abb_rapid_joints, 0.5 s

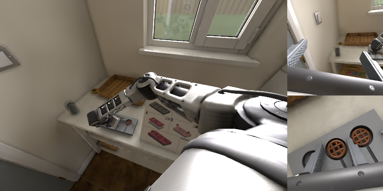R joints 74 7 -115 69 -122 87 143, 492 -139 38, 23 -56 -80, -93 -38 0, 46. L joints -5 38 64 113 114 -87 121, 339 423 423, 77 -63 -7, -61 -71 -35, 110. Torso joints 474. Base. Head -36 42. Camera 108 -49 574, 60 -44 -67, -59 -81 0
T_ROB_R: MoveAbsJ [73.5,7.4,-115.4,69.4,-122.4,87.4,143.2], vmax, fine, tool0;
T_ROB_R: g_MoveTo 46.3;
T_ROB_L: MoveAbsJ [-5.1,38.1,63.9,113.1,113.6,-86.8,121.1], vmax, fine, tool0;
T_ROB_L: g_MoveTo 110.0;
Set_torso [473.7];
Set_base [0.0,0.0,0.0];
Set_head [-36.1,42.0];

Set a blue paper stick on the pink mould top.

T_ROB_R: MoveAbsJ [76.0,8.8,-114.4,73.0,-121.3,89.6,143.3], vmax, fine, tool0;
T_ROB_R: g_MoveTo 21.3;
